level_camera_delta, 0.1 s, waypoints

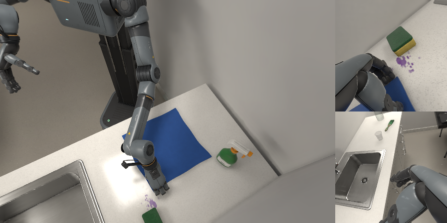R -517 627 466, 57 65 -51, -82 41 -40, 96, tips 17 -13 122, 29 106 124, 6 107 125, -18 107 121. L -32 963 154, 0 100 0, -54 0 84, 49, tips 16 -14 124, 27 -79 125, 6 -80 125, -16 -80 121. Camera 1890, 2 88 48, 100 -3 0

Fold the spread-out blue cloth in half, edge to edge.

R500501499 L499502503500500500492t500497500i500505500m500505500r500505500
